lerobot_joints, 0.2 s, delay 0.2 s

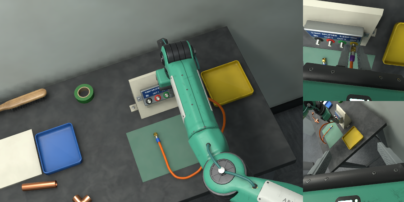R joints -16 63 35 133 -92 67 20, 468 -376 270, 63 48 -61, 30 -88 -38, 110. L joints 77 -3 -81 48 -110 84 1, 736 -61 74, 9 -1 -100, -75 -66 -6, 19. Torso joints 680. Camera 335 596 1385, 30 -40 -87, -89 -45 -11
{"right_j1.pos": -16.1, "right_j2.pos": 62.8, "right_j3.pos": 34.8, "right_j4.pos": 133.2, "right_j5.pos": -92.3, "right_j6.pos": 67.1, "right_j7.pos": 20.2, "right_grip.pos": 100, "left_j1.pos": 76.8, "left_j2.pos": -2.6, "left_j3.pos": -81.1, "left_j4.pos": 47.7, "left_j5.pos": -109.7, "left_j6.pos": 83.8, "left_j7.pos": 1.1, "left_grip.pos": 18, "t1.pos": 680.4}

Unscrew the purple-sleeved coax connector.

{"right_j1.pos": -16.2, "right_j2.pos": 62.7, "right_j3.pos": 34.7, "right_j4.pos": 133.2, "right_j5.pos": -92.5, "right_j6.pos": 67.0, "right_j7.pos": 20.1, "right_grip.pos": 100, "left_j1.pos": 80.8, "left_j2.pos": 0.7, "left_j3.pos": -101.2, "left_j4.pos": 69.7, "left_j5.pos": -135.8, "left_j6.pos": 77.6, "left_j7.pos": -10.6, "left_grip.pos": 18, "t1.pos": 681.8}
